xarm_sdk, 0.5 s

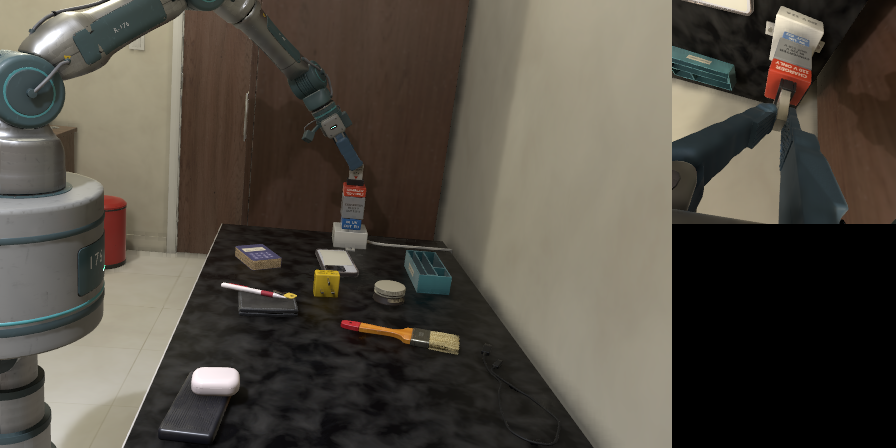R 681 458 1030, 58 2 -81, -1 100 2, 11. Base. Camera 510 -1117 1309, 8 96 -27, 99 -6 10
arm.set_servo_cartesian([681.3, 457.6, 1029.9, 178.7, 35.5, -179.9])
arm.set_gripper_position(101)
base.move(0.0, 0.0, 0.0)

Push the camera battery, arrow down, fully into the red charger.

arm.set_servo_cartesian([680.3, 456.5, 1010.6, 178.9, 34.9, -179.9])
arm.set_gripper_position(0)
base.move(-0.1, -0.1, 0.0)
